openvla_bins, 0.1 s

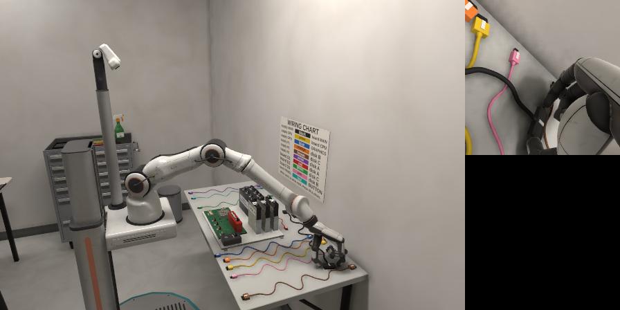R 412 466 1219, 3 100 -9, 100 -2 7, 37, tips 21 26 164, 21 106 166, 9 62 105, -14 58 93, -30 56 84. Base. Camera 814, -1 -96 -29

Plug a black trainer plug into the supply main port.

128 131 128 128 128 128 64 129 130 125 129 126 124 128 128 128 128 128 128 128 128 128 128 128 128
